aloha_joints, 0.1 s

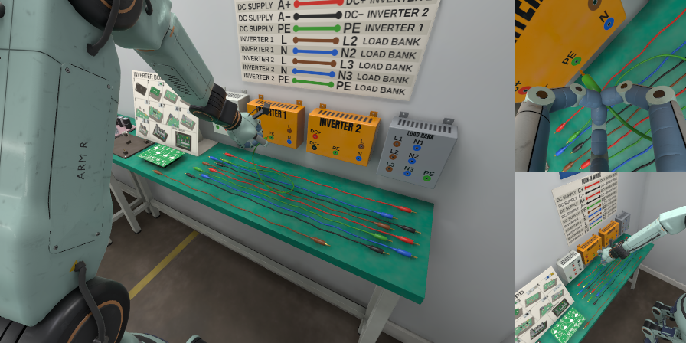R joints -19 16 111 -84 22 -99, 571 112 142, 67 -12 -73, -73 -24 -64, 0, tips 0 -6 131, 8 4 133, -9 3 133. Torso joints 189. Camera -2 -275 519, 66 47 -58, 55 -84 -6
[-0.331, 0.281, 1.938, -1.462, 0.387, -1.726, 0.00, 0.000, -0.006, 0.131, 0.008, 0.004, 0.133, -0.009, 0.003, 0.133, 0.189]

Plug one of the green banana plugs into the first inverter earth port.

[-0.329, 0.293, 1.931, -1.481, 0.381, -1.706, 0.02, 0.000, 0.004, 0.123, -0.011, -0.006, 0.116, 0.010, -0.005, 0.118, 0.189]
